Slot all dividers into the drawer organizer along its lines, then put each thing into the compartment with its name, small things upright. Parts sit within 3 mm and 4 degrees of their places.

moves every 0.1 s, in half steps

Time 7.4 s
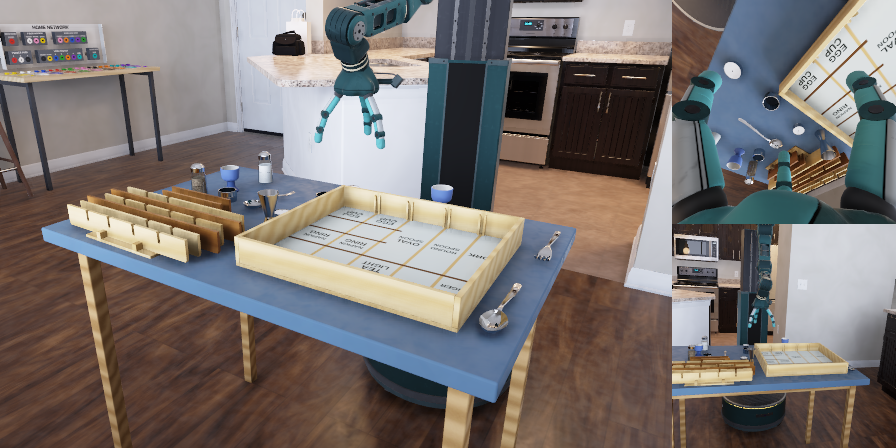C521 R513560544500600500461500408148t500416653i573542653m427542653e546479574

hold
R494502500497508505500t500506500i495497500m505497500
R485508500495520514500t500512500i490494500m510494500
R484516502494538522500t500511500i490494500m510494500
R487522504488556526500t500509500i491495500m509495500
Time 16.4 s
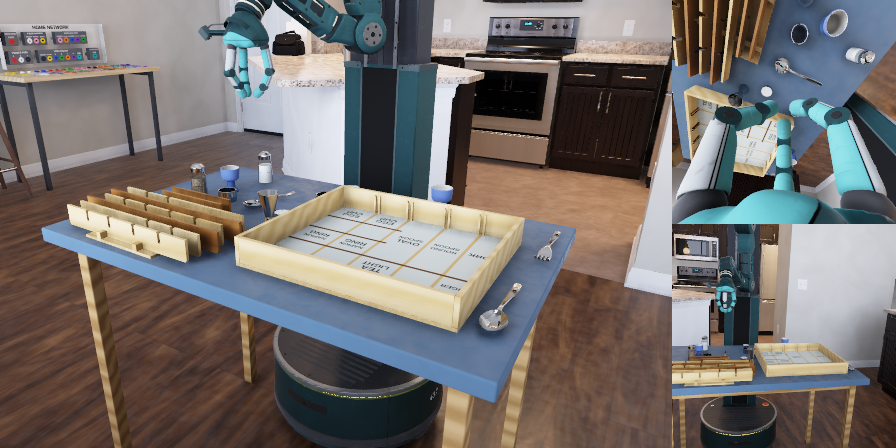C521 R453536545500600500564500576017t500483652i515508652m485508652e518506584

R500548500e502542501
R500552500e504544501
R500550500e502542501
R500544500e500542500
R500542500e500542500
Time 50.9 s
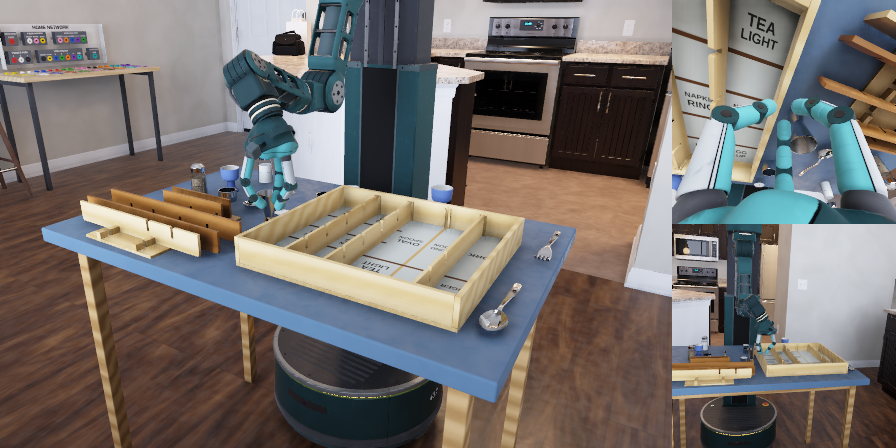C521 R467580490497600503429496570022t500481652i517510652m484509652e493536555

R374502495503522510500
R375504499505520509500
R376504503504518507500
R375504507505516509500
R377502511503516510500
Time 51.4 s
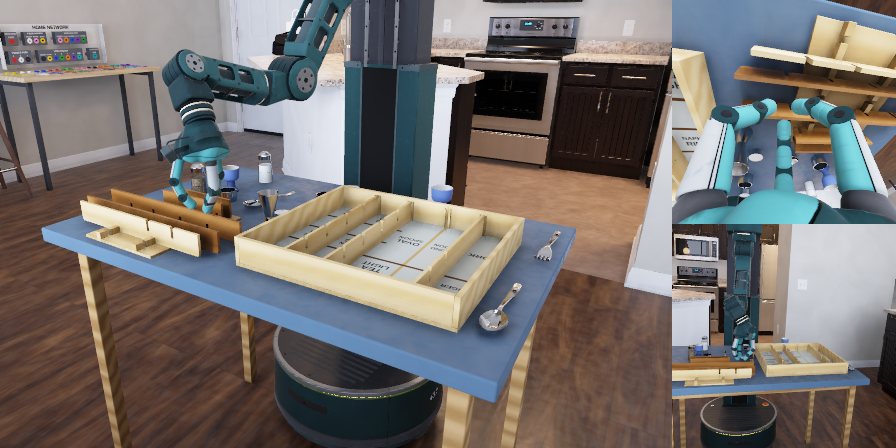C521 R433581491491599508443488581022t500481652i517510652m484509652e477529547

R376500516503516510500
R376498517503516510500
R385498519503514510500
R397500518501512510500
R427506514500508508500
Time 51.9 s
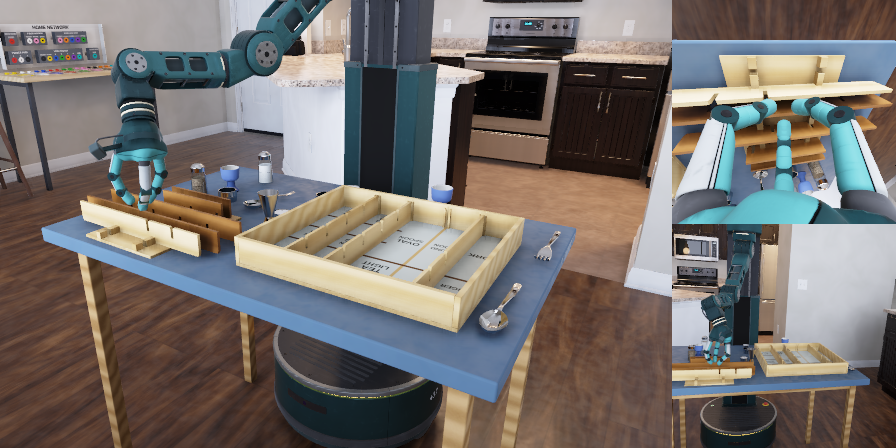C521 R403581496484598511455483588022t500481652i517510652m484509652e459515543

R459512509500504506500
R487510504
hold
R500502500
hold
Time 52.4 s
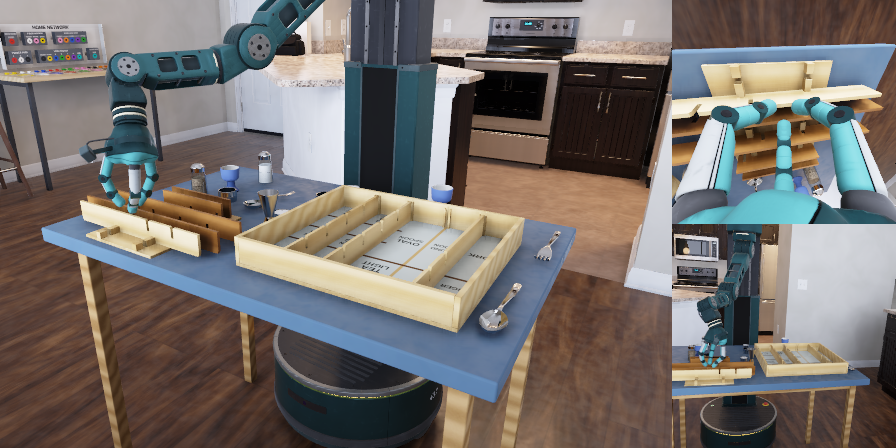C521 R400583496482598511456482588022t500481652i517510652m484509652e455512543

R500500500
R502502499t500502500i498499500m502499500
R502514499500502500500t500503498i496498498m504498498
R500528500t500512494i485492492m514492492
R500534500t500502499i498499499m502499499
R500532500t500507497i491495495m509495495
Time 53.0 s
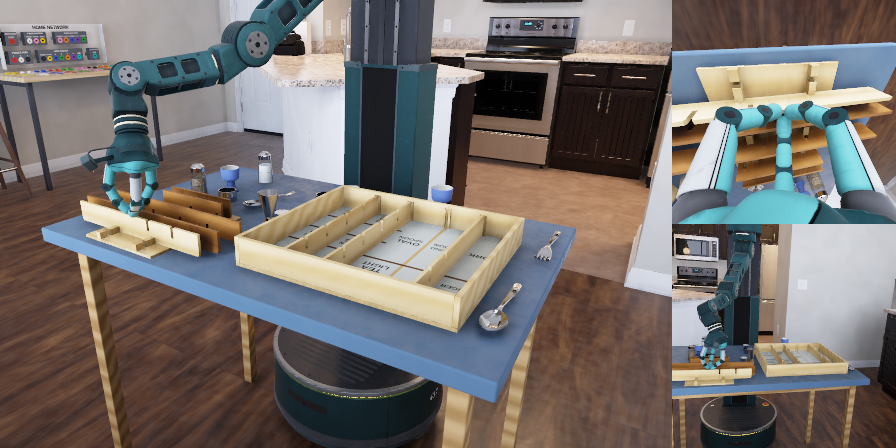C521 R400588496483598511457482588003t500489649i508505648m492504648e454510542

R500524500t500512494i485491490m515491490
R501520502t500496502i504502502m496502503
Rt500497502i496498499m503498500
Rt500503499i490494494m510494495
Rt500506497i487493492m512493494
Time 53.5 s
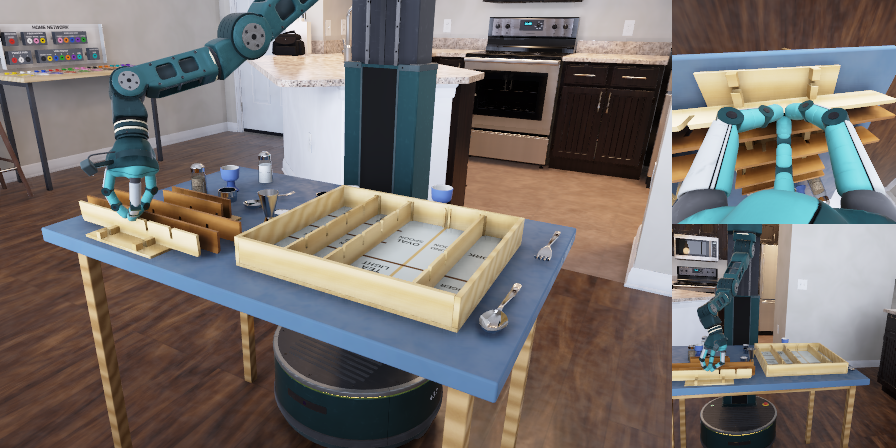C521 R399589496482598511457482588003t500491648i509505649m492505647e452507540

Ri488493493m511494495
Rt500502500i491495495m509495497
R504514505t500501500i492495495m508496497
R504508505t500500501i493496496m507496498
R503494503t500498501i495497497m505497499
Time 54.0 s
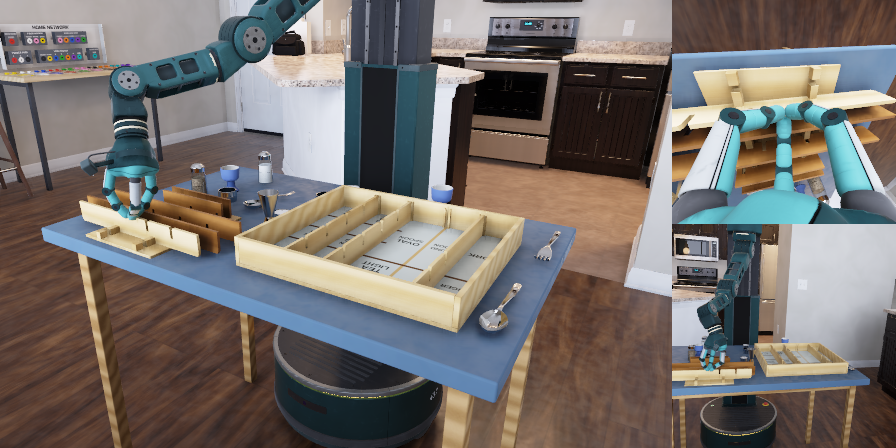C521 R399589496482598511457482588002t500492648i509505649m492505648e453508541

R503478503t500497501i497498498m503499500
R500468500t500495502i501500500m500500501
R501470502t500493504i507504504m493504504
R500482500i507504504m493504504
R500494500
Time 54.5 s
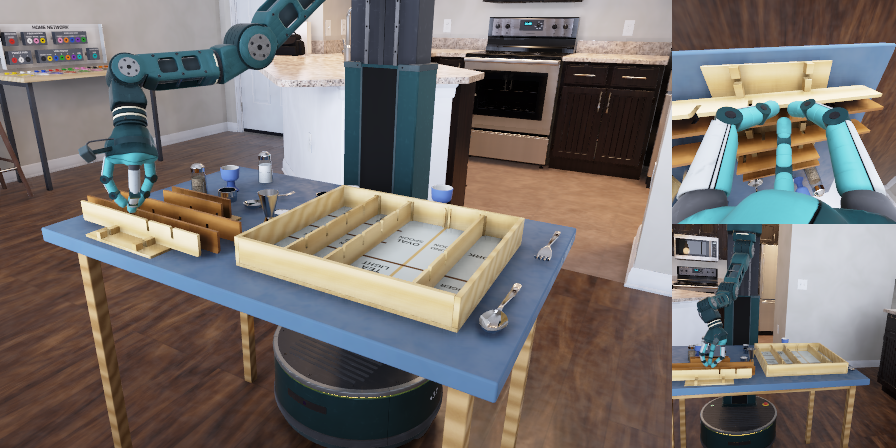C521 R400583496482598511457482588014t500484652i513508652m487508652e455512543

hold
hold
hold
hold
hold
hold
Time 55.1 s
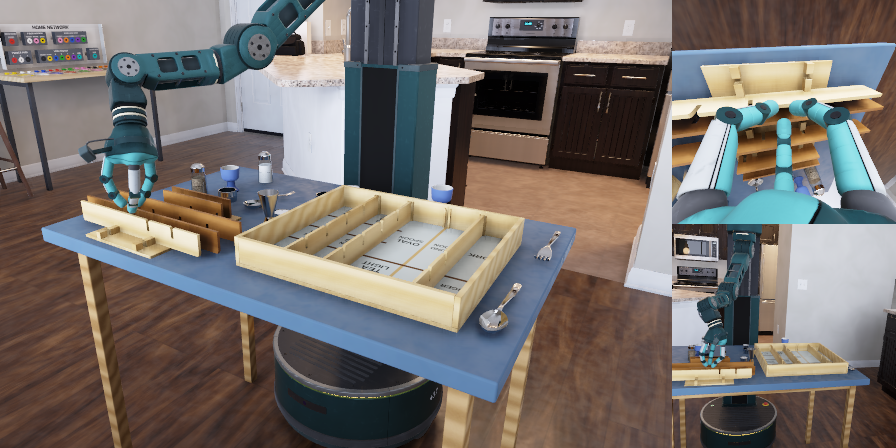C521 R400583496483598511457482588016t500483653i514508652m486508653e455512543

hold
R502514499
R502528501
R502534501
R500530500
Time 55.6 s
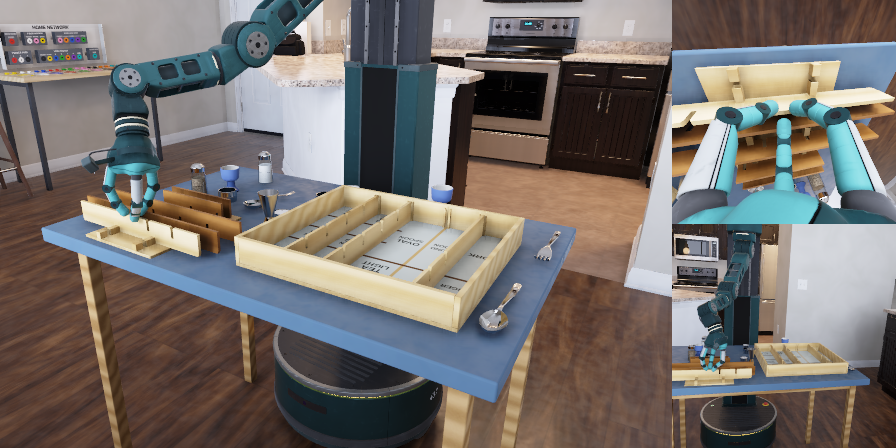C521 R400589497483598511457482588016t500483653i514508652m486508653e455511542

R500522500
R500514500
R500508500
hold
hold
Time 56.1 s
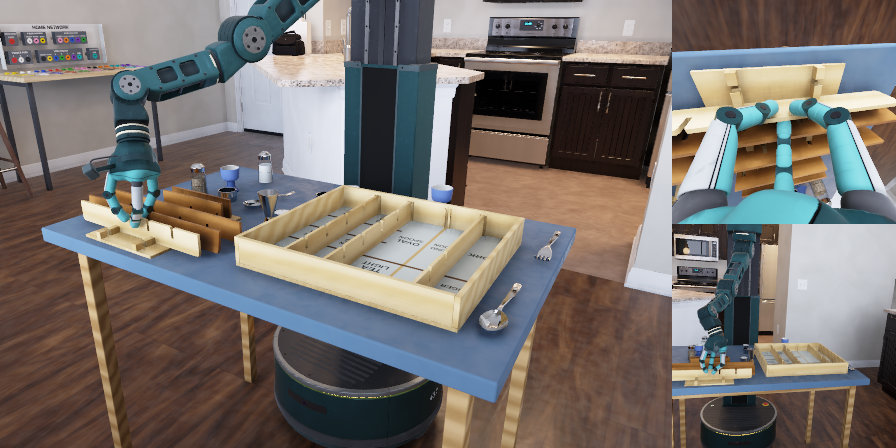C521 R400591496482598511457482588016t500483653i514508652m486508652e453508541

Rt500504500i498499500m502499500
Rt500506500i496498500m504498500
Rt500506500
Rt500502499i496497500m499500500
Rt500500499i495497500
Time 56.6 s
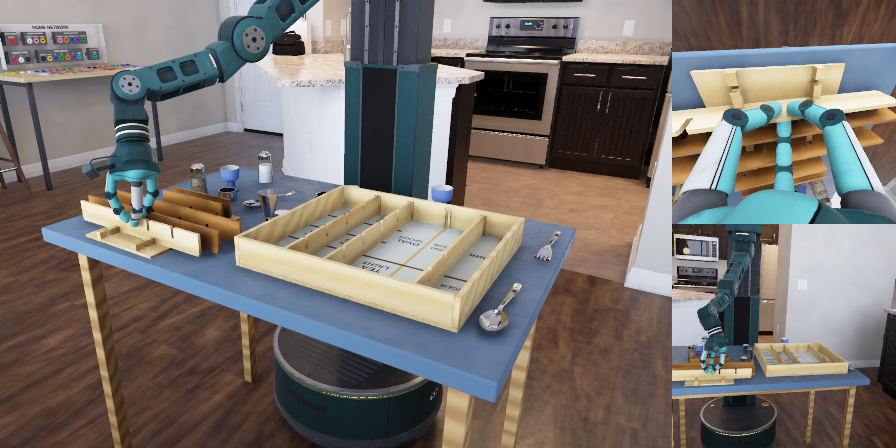C521 R400591496482598511457482588009t500488653i511506653m487507653e453508541

hold
Rt500501499i498499499m501499499
Rt500513493i485491489m517490490
Rt500524485i471483475m530483477
Rt500529479i465480464m538478465
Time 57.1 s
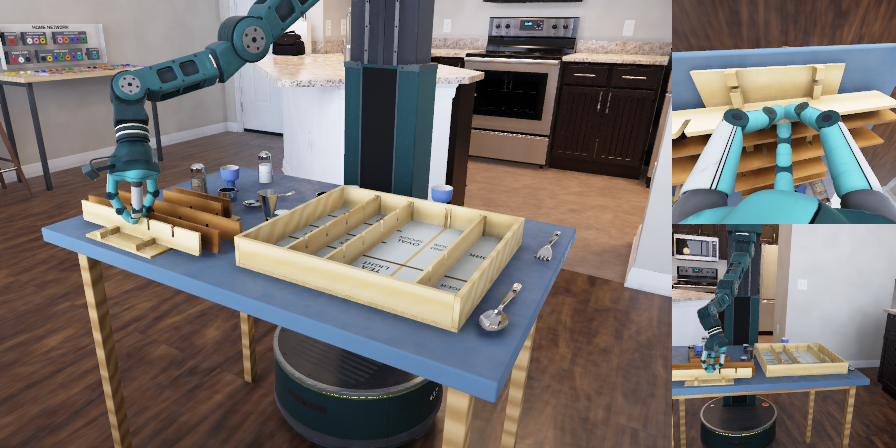C521 R400591496483598511457482588001t500494649i506503651m488507651e453508541

R500502500i466481466m537479466
R500492500t500525481
R500478500
R500456500t500520486i471484474m532482474
R502438499502498499500t500517490i476486480m528484480
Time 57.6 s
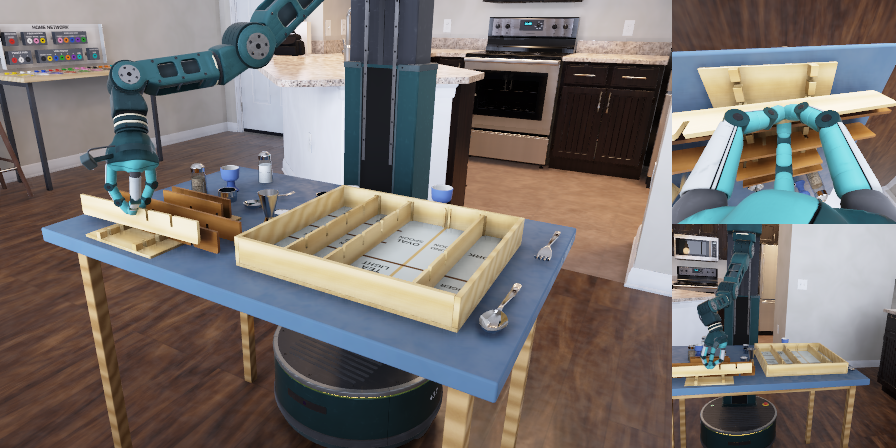C521 R400584496483598511457482588000t500494649i506503650m488507651e455511542

R511440495504482501500t500518488i474485477m529483477
R523452485508464500500t500521485i471483473m533481473
R538468473510442499500t500524483i468482469m536479469
R546476463512424499500t500525481i467481466m537479466
R553484458514416498500
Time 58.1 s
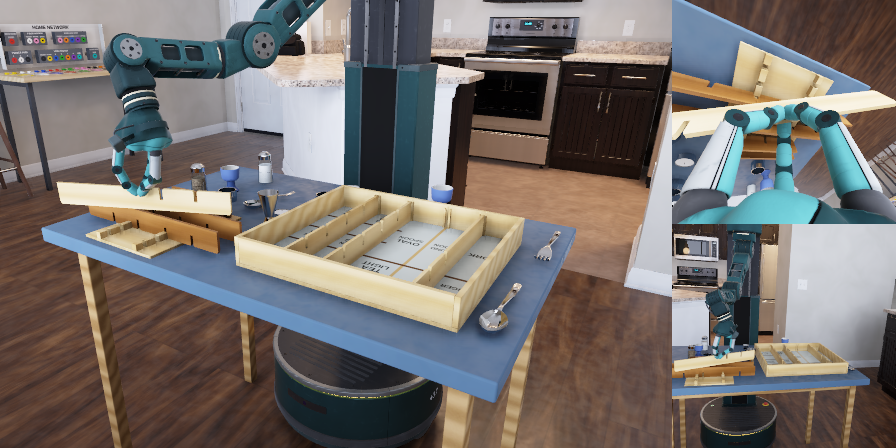C521 R408574490477597510421476557000t500494649i505503650m489507651e458511538

R554488456513414501500i467481467
R556496455513414503500
R558500453514414505500
R557504451513414509500
R557508449511416511500
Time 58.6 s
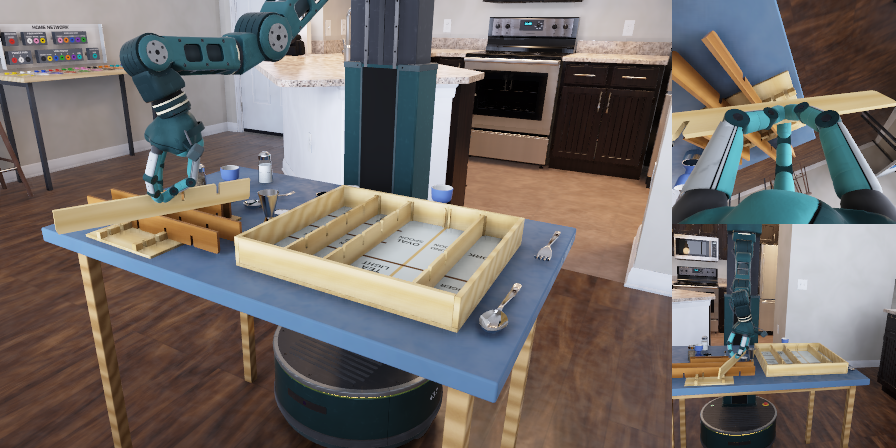C521 R423574477468595499407469481000t500494649i505503650m489507651e464507527

R558510449511414511500t500523484i469482470m535480470
R562508448509414510500t500524483i468482469m535480469
R567508448507414509500t500525482i467481467m537479467
R571508449505414509500
R577506450504414507500
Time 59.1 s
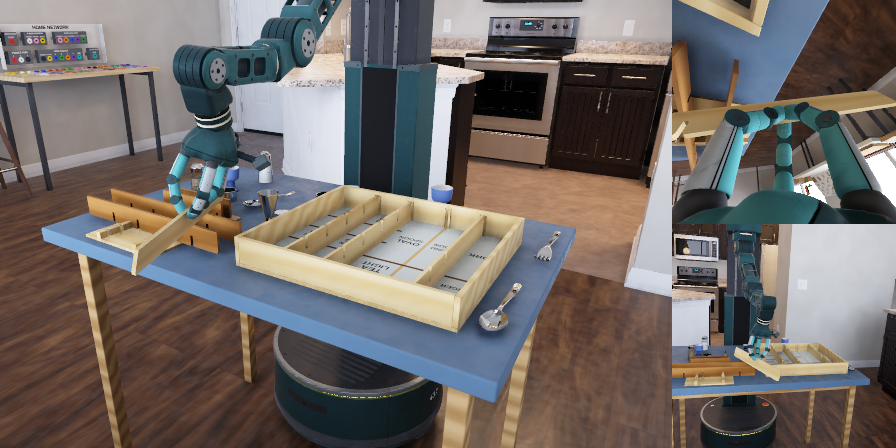C521 R440576463468592479452465420000t500494649i505503650m489507651e478509520

R583504454503412503500
R589502461502412499500
R595500468501412498500
R599496477503414497500
R605494488503414495500
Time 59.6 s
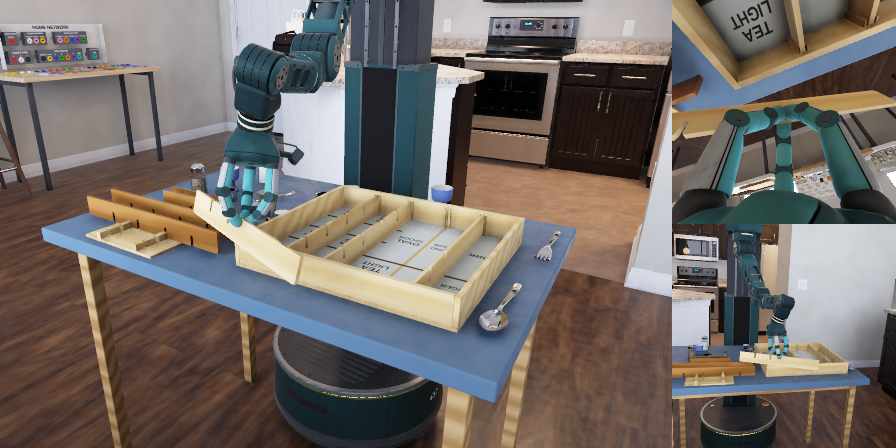C521 R465576454492593465524467409000t500494649i505503650m489507651e491516521

R607492497505412495500
R610492507509412493500
R612492517511414495500
R615494524512414497500
R616492528514414498500
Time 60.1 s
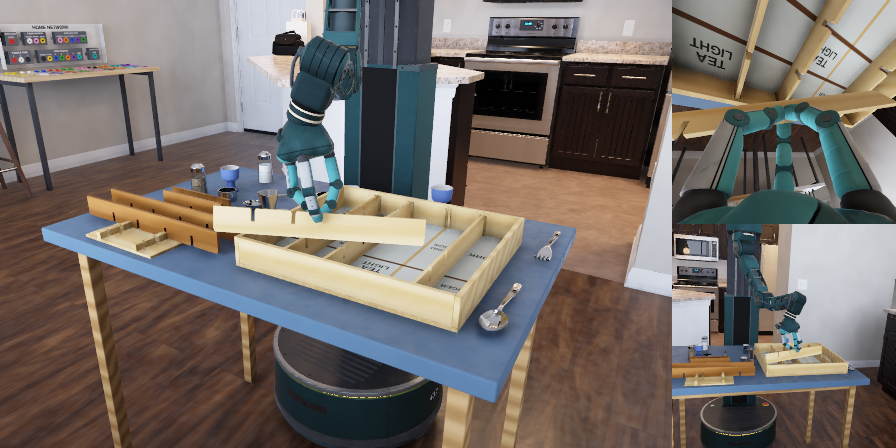C521 R496574458521596479582471451000t500494649i505503650m489507651e503522526

R617490532515414500500
R615488535515414500500
R613488535513414503500
R607488535511416503500
R599492535509422504500
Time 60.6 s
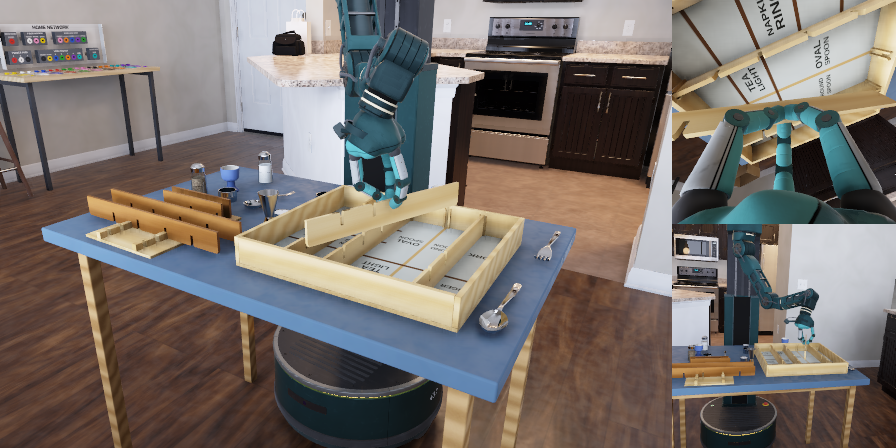C521 R526571468523597509595476520000t500494649i505503650m489507651e516524529

R576500529507438504500
R551510521503458503500
R526518512502478501500
R507518504
R499512498
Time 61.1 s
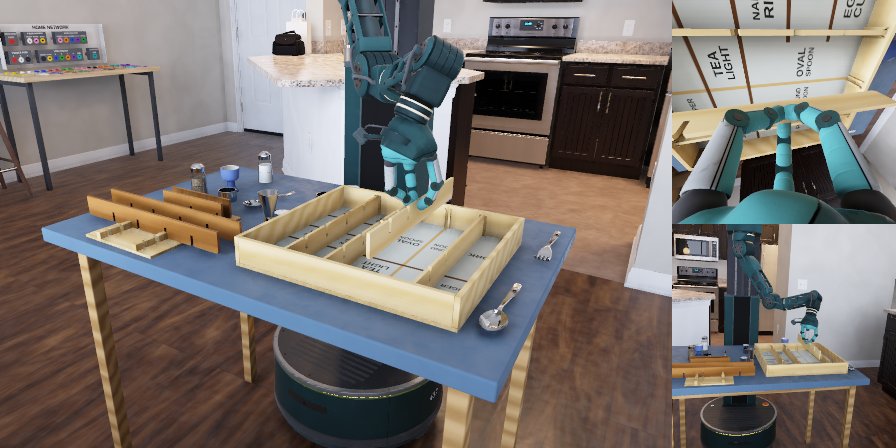C521 R535575472517597518587477544000t500494649i505503650m489507651e523525532

hold
R500500500
hold
hold
R498500501501500498500
R498502501503498495500
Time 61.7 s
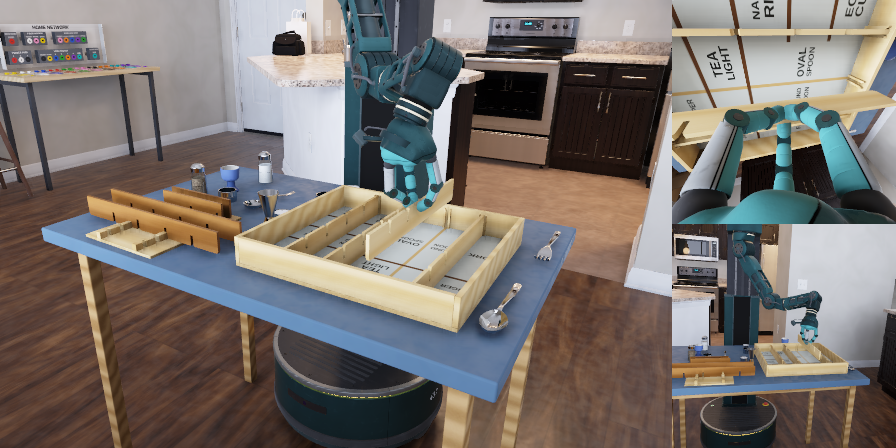C521 R535575472517597518587476544000t500494649i505503650m489507651e522525532

R498508501503498497500
R498516501
R498518499
R499516498
R499518498496500501500
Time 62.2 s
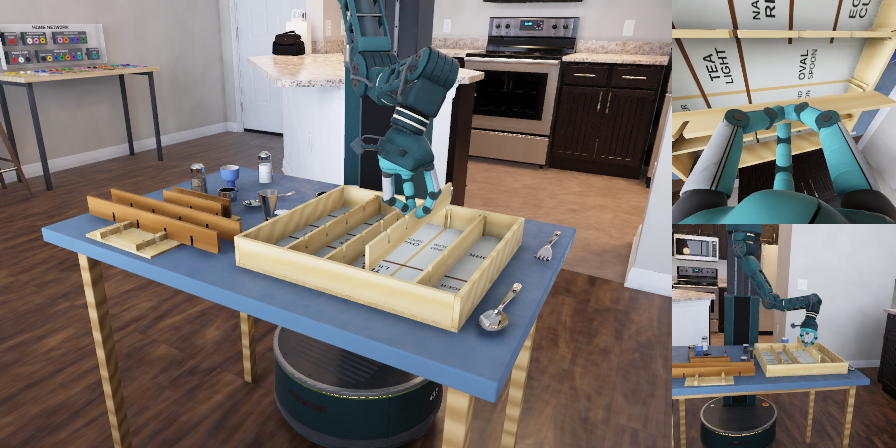C521 R535579472518596520586474544000t500494649i505503650m489507651e522525531

R500526500495500504500t500520486i472484474m532482474
R501542502497500503500t500517489i476486479m528484479
R501552502
R501546502t500519488i474485477m529483477
R501532502t500521485i471483473m533481473
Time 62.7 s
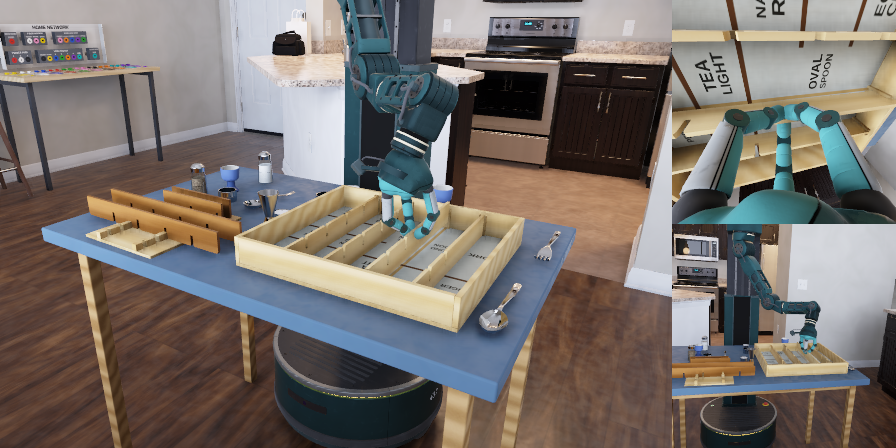C521 R535589472517597518586477545001t500494650i506503650m488507651e522526533

R501516502t500524483i468482469m535480469
Rt500520487i473484476m530482476
Rt500518488i474485478m529483477
R500502500t500521485i471483473m533481473
Rt500519488i474485477m530483477
Rt500512492i481489485m523487484
Rt500498499i497499496m508496495
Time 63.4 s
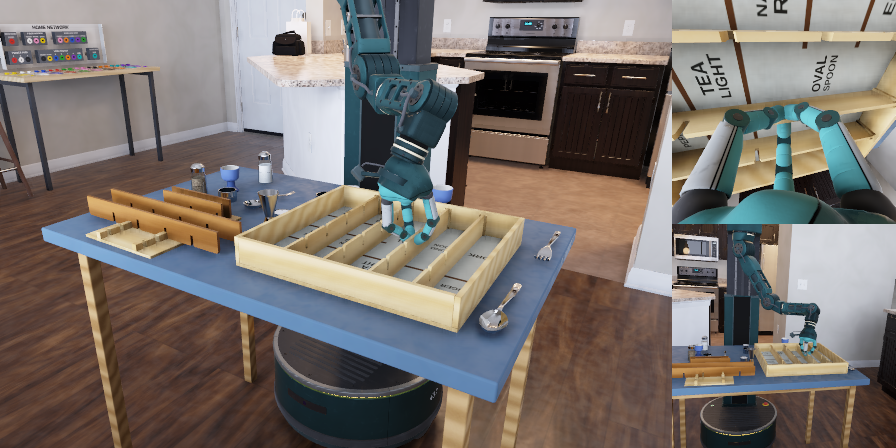C521 R535591472517597517586477545001t500494649i506503650m488507652e522526533

Rt500488503i510506502m496502501
Rt500487503i511506502m495503501
Rt500487503i511507503m495503501
Rt500495501i506503501
Rt500500501i502501500m499501500
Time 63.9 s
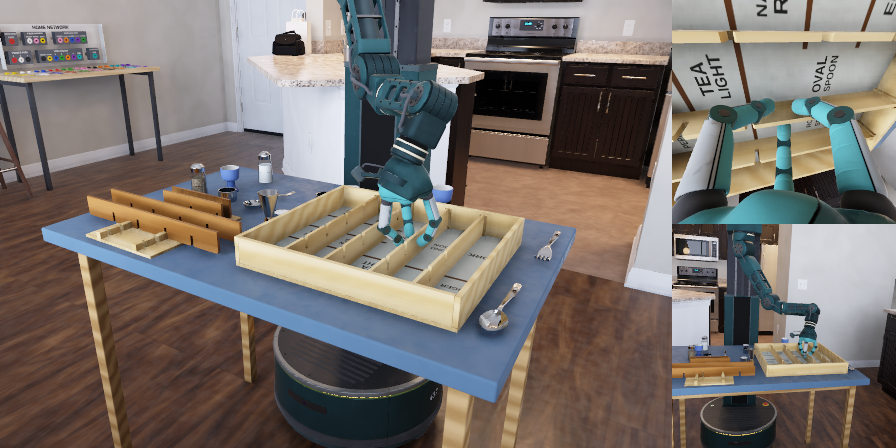C521 R535591472517597517586477545025t500479653i518510652m483510652e522526533

R500496500t500502500i499500500
R500476500
R496456499500502500500
R474452503501510502500
R444460507504520505500
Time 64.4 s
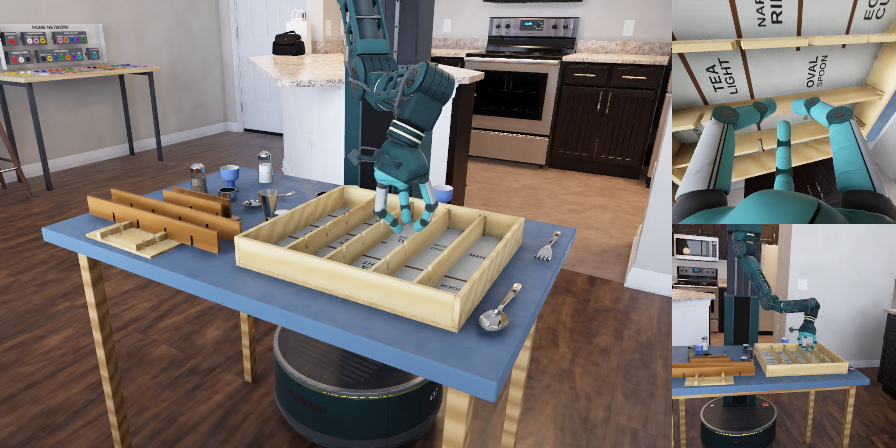C521 R531583472517597517589478541023t500481653i517510653m483510652e521527533

R411472514508532506500
R387480519508540508500
R376488524507544509500
R373494527507544509500
R375500528505544509500
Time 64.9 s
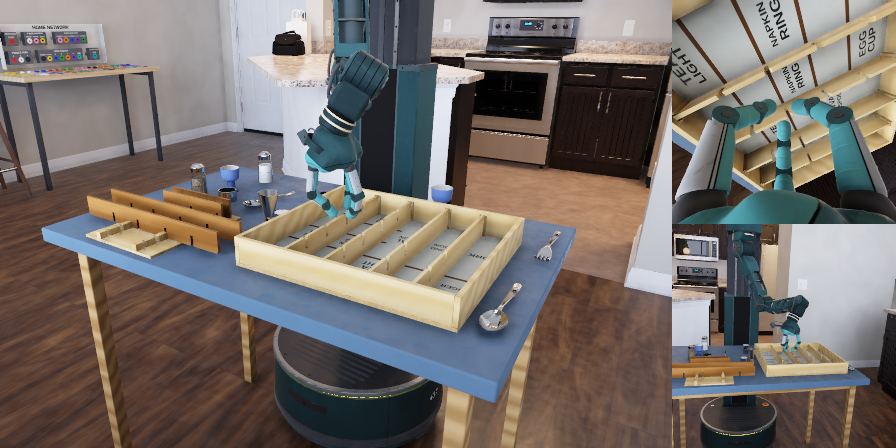C521 R501579478517597516598482504023t500481653i517510653m483510652e510529535

R376500530503544510500
R377502536503544510500
R378504540503544510500
R379504544503544510500
R380502547501544510500
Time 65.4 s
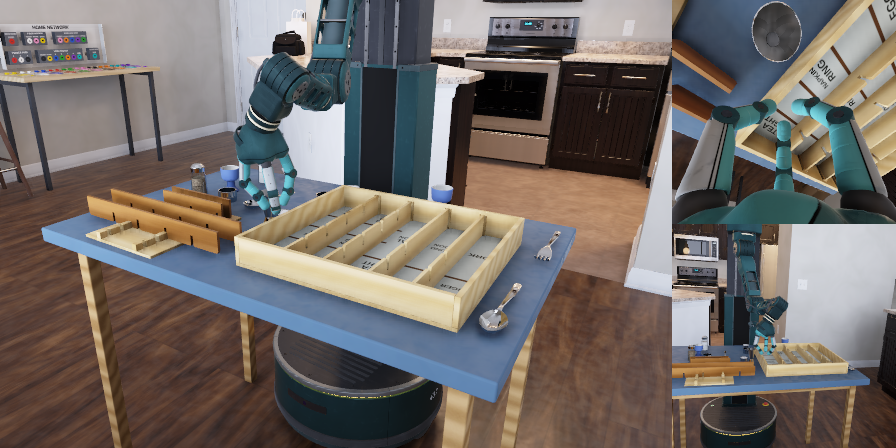C521 R468580488515598511593490463023t500481653i517510653m483510652e497529537

R381502549499542511500
R382502553499542511500
R385502557499544511500
R387502558499544511500
R388500560499542513500
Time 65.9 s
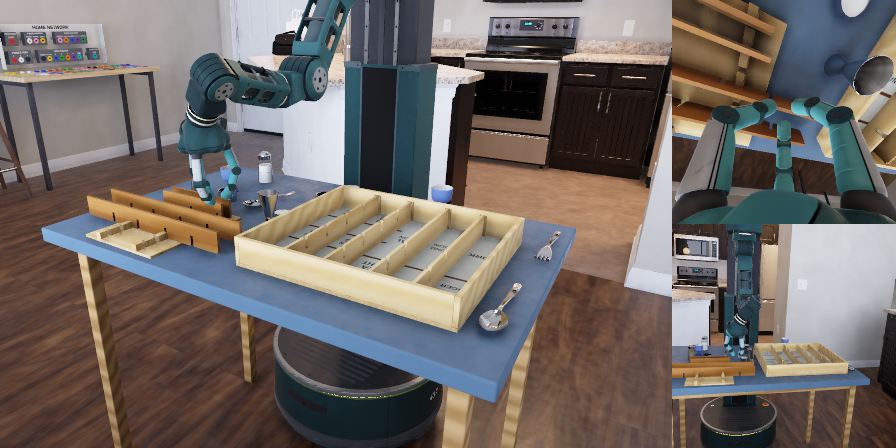C521 R437581503509599505571497430023t500481653i517510653m483510652e483528541

R391498563497540513500
R397498564497538513500
R406498557495536512500
R429506544496528509500
R454514529498518507500
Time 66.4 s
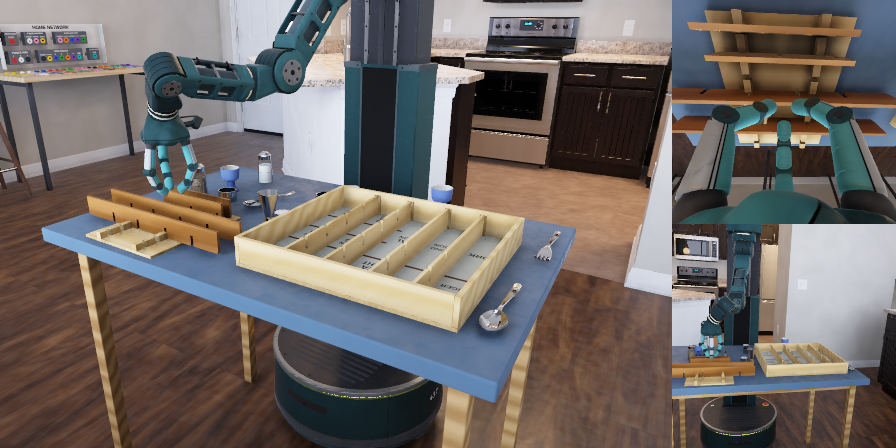C521 R413581517501600500547500412023t500481653i517510653m483510652e471525545

R479512514
R493504504501502502500
hold
hold
hold
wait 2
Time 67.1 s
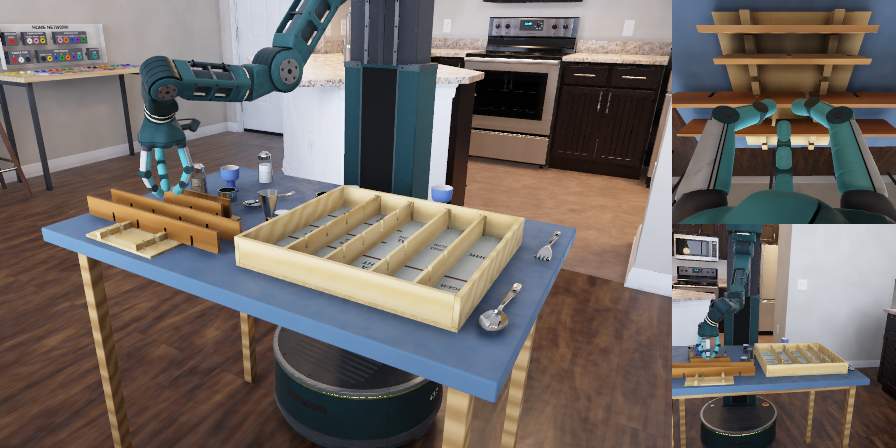C521 R411582518500600500545500411023t500481653i517510653m483510652e469524546

R501502498
hold
R500500500
hold
hold
R500512500t500501499i499499499m501499499
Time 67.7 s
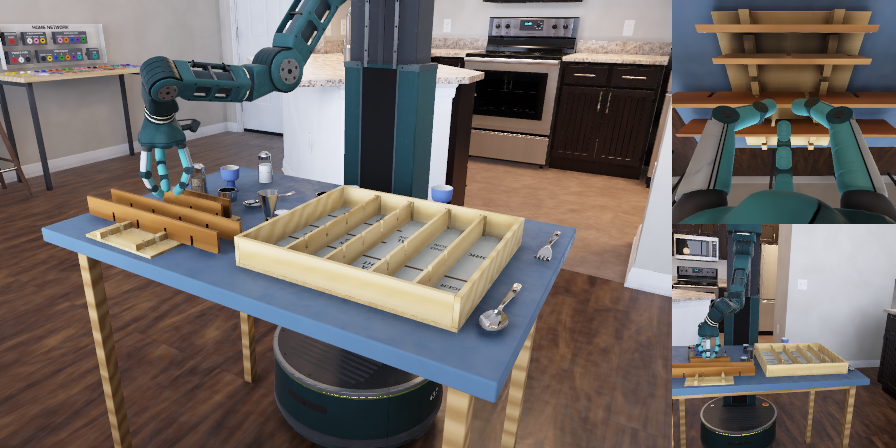C521 R411583518500600500545500411023t500481653i517510652m483510652e469524546

R500524500t500507497i491495496m509495496
R500528500t500502500i498499500m502499500
R498528501t500504498i494497497m506497497
R500526500t500512494i485491491m515491491
R500520500t500501500i498499500m502499500
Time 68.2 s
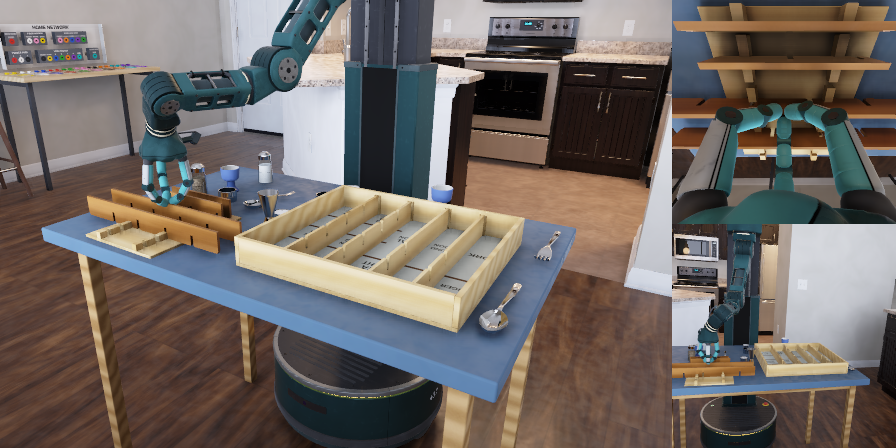C521 R411589518500600500545500411003t500491648i508505648m490506649e469523545

R500512500t500499501i500500501m501500501
R502512501499500498500
Rm502499499
Rt500502500i497498499m505497498
Rt500503499i496498498m506496497
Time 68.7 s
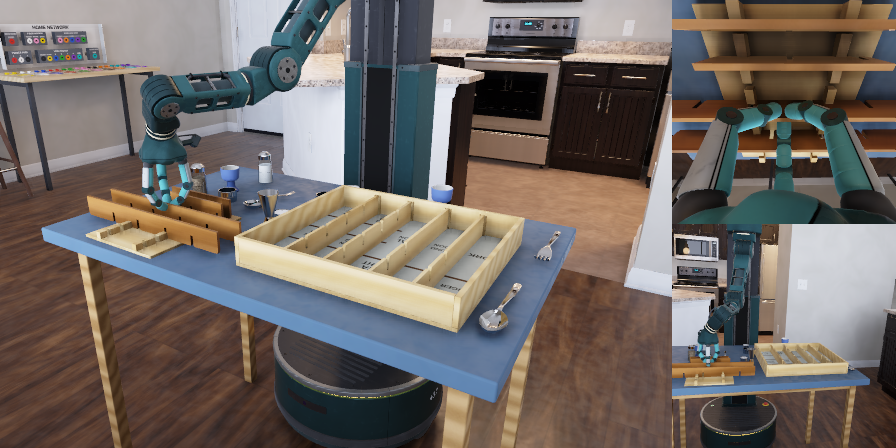C521 R411591518500600500545499411008t500488650i509505650m488507651e468523545

Rt500503499i495497498m507496497
R500496500t500504498i494497497m508495496
R498480501t500504498i493496496m510495495
R498458499t500504498i492496495m511494494
R499442496t500505498i492495495m512493494
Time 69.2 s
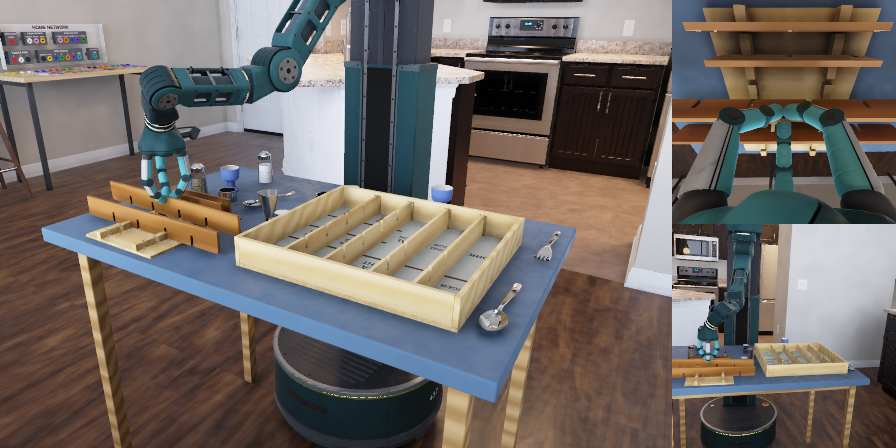C521 R411585518500600500545500411005t500490649i507504649m488507651e469524545

R501436489498502501500i491495495m513493493
R503450460494514502500t500505497i491495494m514492492
R508470423490526503500t500506497i490494494m515491491
R518488391489538505500t500507496i489494493m516491490
R531496377488548510500i488493492m517490489
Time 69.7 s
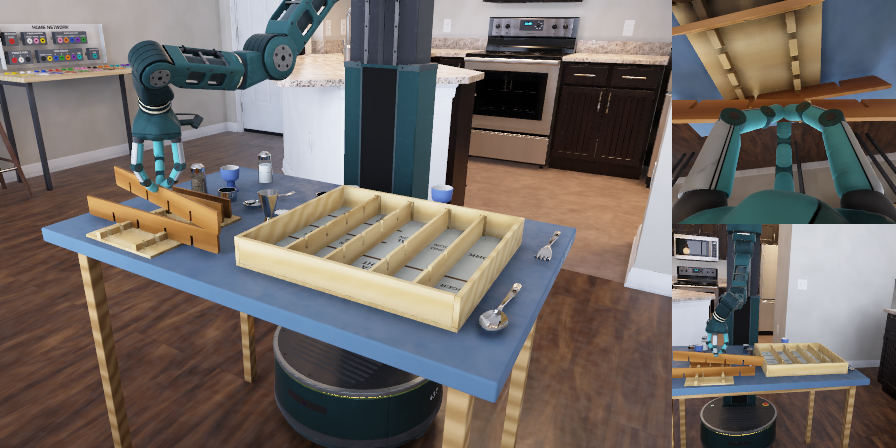C521 R414576500496600493525494403003t500492649i507504649m488507651e466517537

R546498380488556516500t500508495i487493491m518490488
R557498389486560518500i487492490m519489488
R565490397484564519500t500509495i486492490m520489487
R572480401483568515500t500509494i485491489m520488486
R579470404480572510500t500510494i484491488m521488485
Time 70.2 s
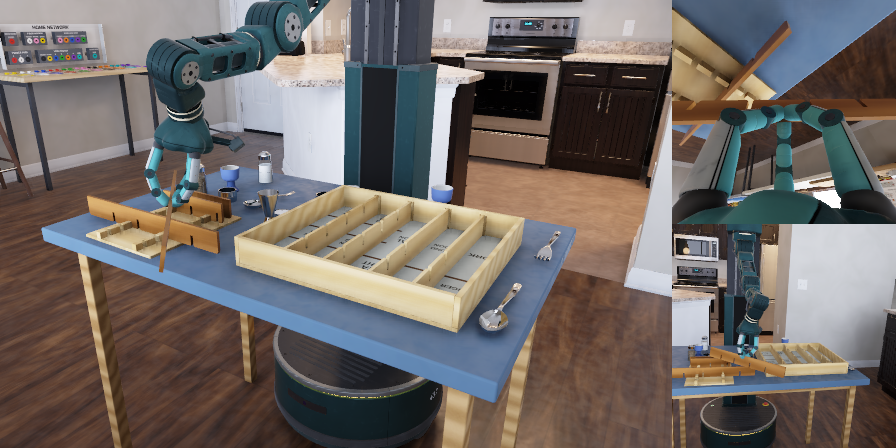C521 R430573471475596489470482406002t500492648i506504649m488507651e471502518

R585464410478576502500t500511493i483490487m522487484
R593464425479580493500m523487483
R599470439482584488500t500512493i482489486m524486483
R603480459489588482500t500512492i481489485m525486482
R605488475496588478500t500513492i480488484m526485481
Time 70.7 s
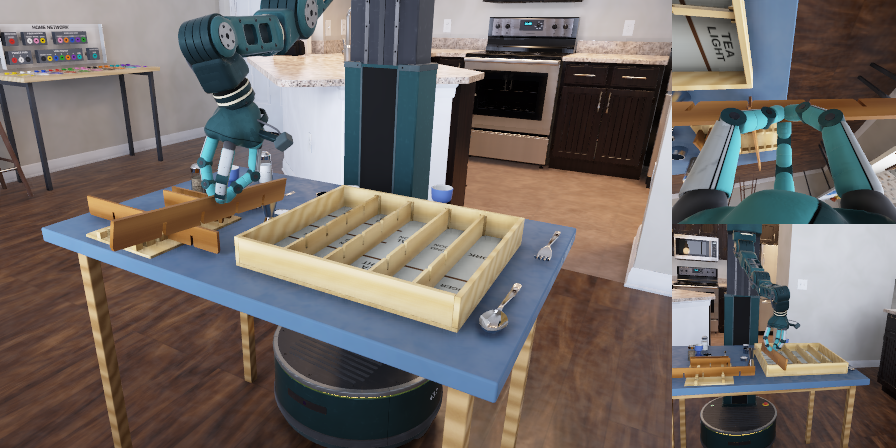C521 R456566455476597496413477456002t500493648i506504649m488507651e479496510

R608496485500586479500t500514491i479488483m526485480
R607502489503586481500i478488482m527484479
R605506490502588485500t500515490i478487481m528484478
R606508492499590490500i477487480m529483477
R605512496497590497500t500516489i476486479m529483476
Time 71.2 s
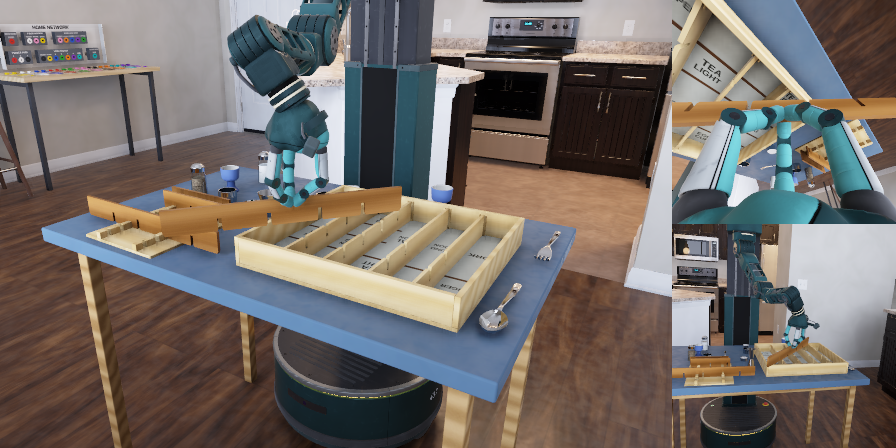C521 R485567452492599510406489532002t500493648i506503648m488507651e489508514

R604512500496590499500m530483475
R601510503494588502500t500517488i475485477m531482474
R593508506494580502500
R574512505492564502500t500518487i473485475m532481472
R552518502492544500500
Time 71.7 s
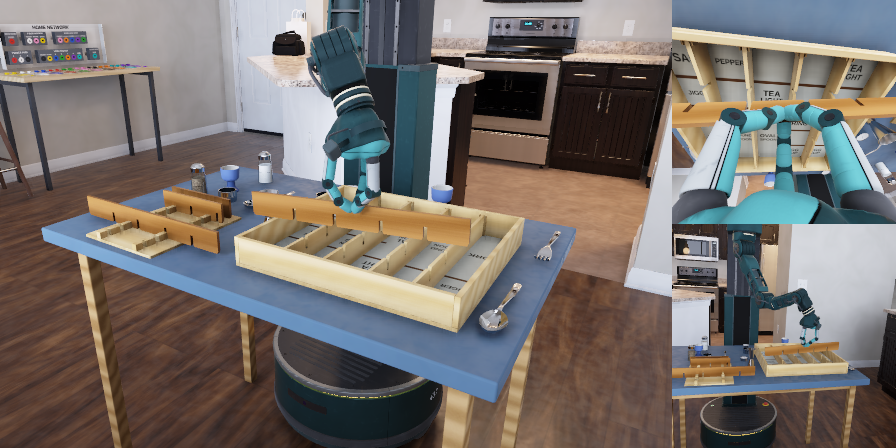C521 R509570453497600508448491585001t500494647i506503648m489507650e504523527

R527522501496524499500t500520486i472484473m534481470
R508522500498508501500
R499514502
R499506502
hold
hold
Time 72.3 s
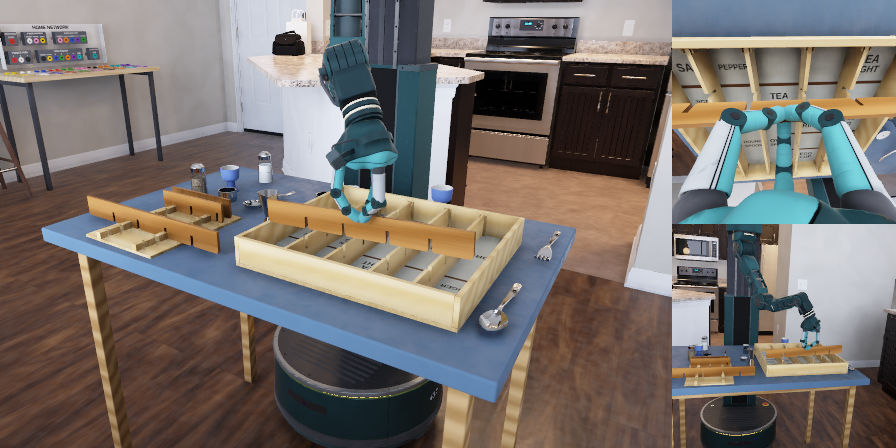C521 R511574453497600507454493589001t500494647i506503648m489507650e507525530

R499500498503498503500
R499502498507496509500
R499504498509494510500
R500504500507496509500
R500500500504498505500
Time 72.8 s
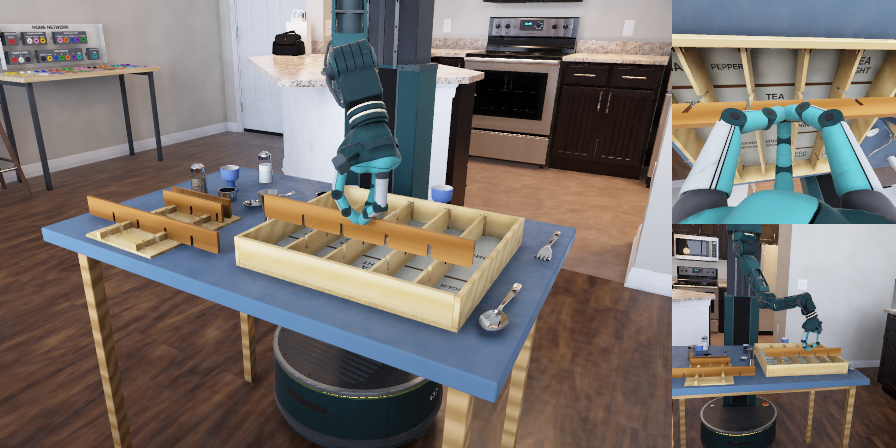C521 R511575453491599512452486587001t500494647i506503648m489507650e508523527

hold
hold
hold
hold
R500502500
R500510500
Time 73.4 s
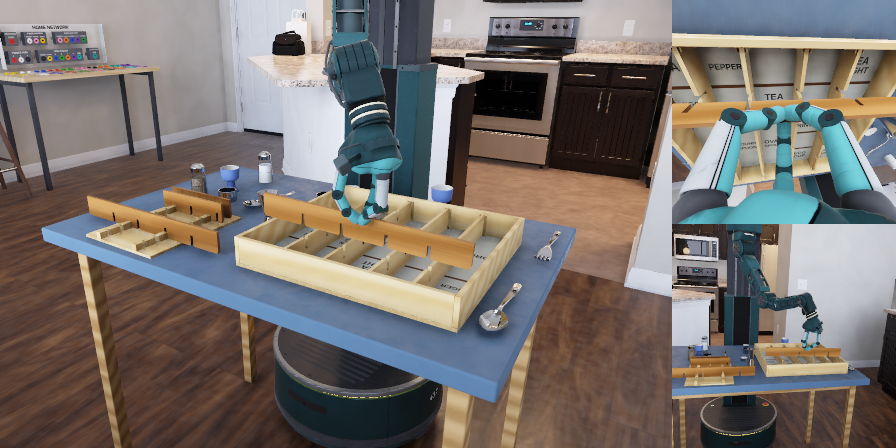C521 R511575453490599512452485586001t500494647i506503648m489507650e508523526

R500518500
R500520500
R502518499
R502520499498500499500
R500522500496500495500
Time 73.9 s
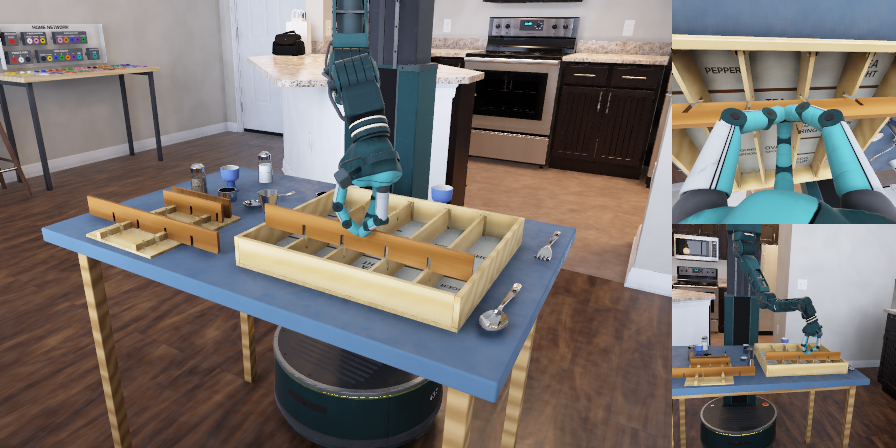C521 R511581453491599511452486586001t500494647i506503648m489507650e508523527

R498524501
R498524501498500499500
R498524501
R500526500
R500530500
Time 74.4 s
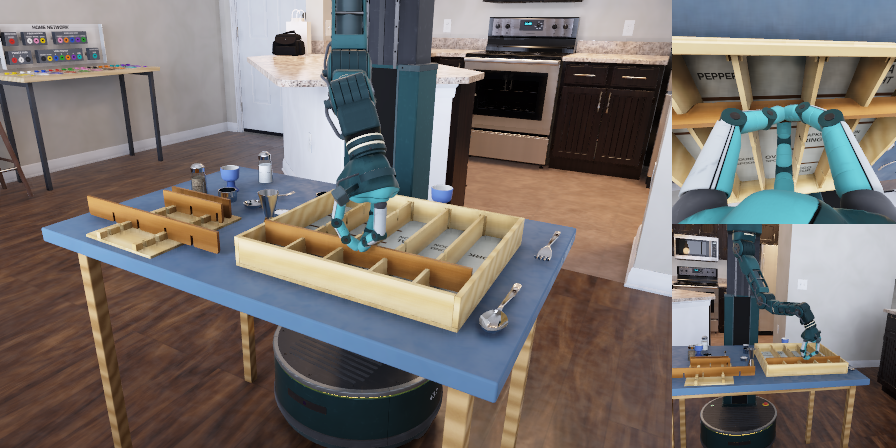C521 R511588453493599510451487587001t500494647i506503648m489507650e508524528

R500532500
R500522500
hold
hold
Rt500519486i472484474
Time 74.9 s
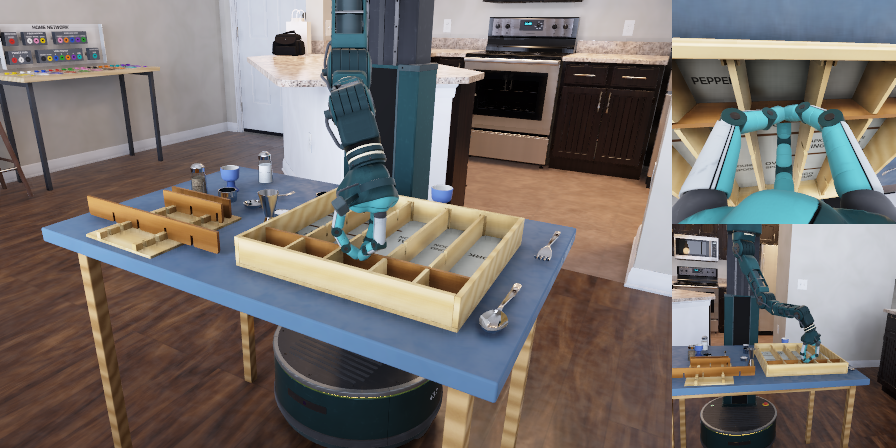C521 R511591453493599510451488587001t500494647i506503648m489507650e508524527

Rt500512492i480488483m526485480
Rt500498500i496498497m510494494
Rt500488505i509505504m497502502
Rt500487505i511506504m495503502
Rt500488505i512507504m494503502
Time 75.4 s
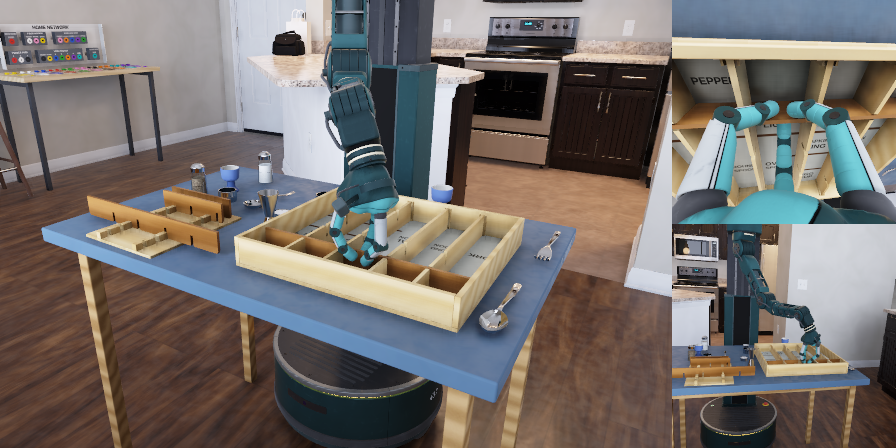C521 R511591453493599510451488587017t500482652i513508651m485509652e508524527

R498496501t500495501i507504502
R498476501t500499500i502501501m499501500
R494456502t500502499
R474452503499506498500
R446460509501516498500t500501500
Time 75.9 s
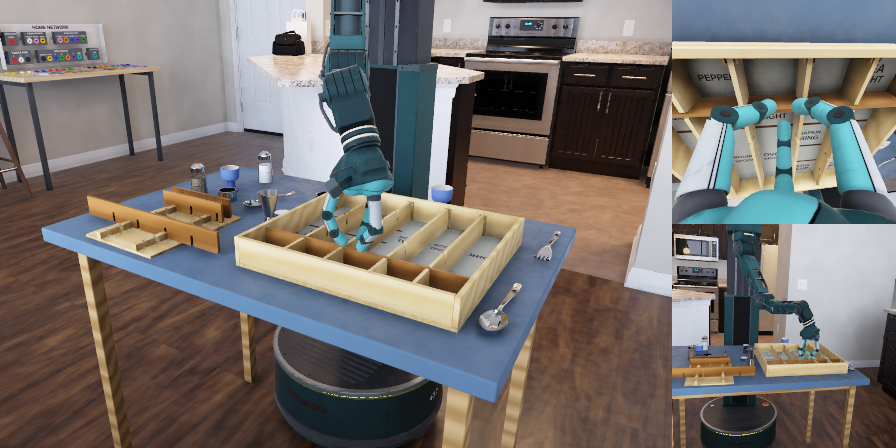C521 R507583453494599510454488588023t500481652i517510653m483510652e507525528

R414474513501526496500
R389482520501530496500
R376490526499532496500
R375494528499534498500
R377500536500534500500
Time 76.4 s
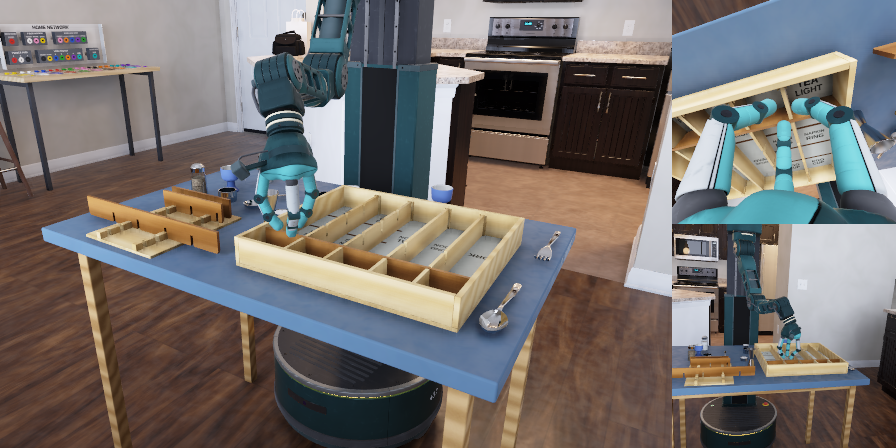C521 R477580459500599511481490598023t500481652i517510653m483510652e495526533

R381502541501534502500
R382504547499532502500
R383504551499532502500
R385504559499534502500
R389502564499534502500
